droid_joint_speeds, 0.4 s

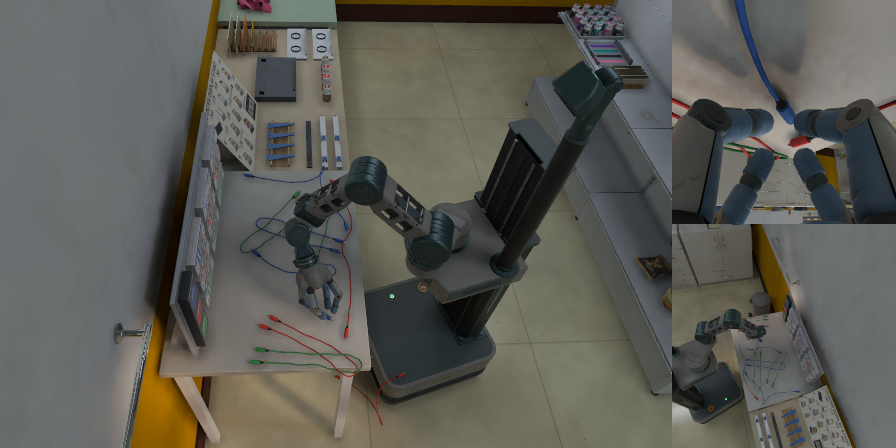R joints -38 70 41 107 -42 52 -153, 491 98 842, -15 58 -80, -83 37 42, 32, tips 0 -26 158, 25 0 157, 0 26 157, -26 0 157. Torso joints 578. Base. Camera 750 764 2189, -23 -57 -79, -94 33 4

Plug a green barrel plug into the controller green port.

[-0.09, 0.25, -0.33, 0.34, 0.00, -0.42, 0.55, 0.80, 0.000, 0.000, 0.000, 0.000, 0.000, 0.000, 0.000, 0.000, 0.000, 0.000, 0.000, 0.000, 0.000, 0.000, 0.000, 0.000]
